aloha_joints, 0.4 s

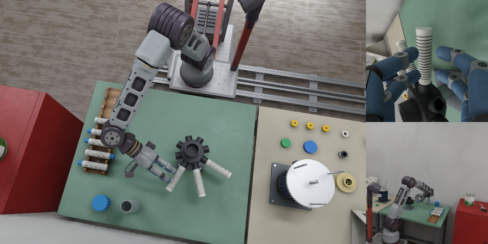R joints 24 20 101 60 73 61, 872 -29 861, 34 75 -57, -20 -53 -82, 22, tips 19 -18 145, 18 20 146, -18 20 146, -18 -17 145. Torso joints 99. Base. Camera 964 44 1804, -30 -5 -95, -17 99 0
[0.424, 0.352, 1.757, 1.039, 1.272, 1.073, 0.18, 0.019, -0.018, 0.145, 0.018, 0.020, 0.146, -0.018, 0.020, 0.146, -0.018, -0.017, 0.145, 0.099, 0.000, 0.000, 0.000]

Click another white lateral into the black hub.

[0.529, 0.079, 1.990, 0.832, 0.891, 1.113, 0.25, 0.019, -0.024, 0.146, 0.018, 0.023, 0.146, -0.018, 0.023, 0.147, -0.018, -0.024, 0.147, 0.099, 0.000, 0.000, 0.001]
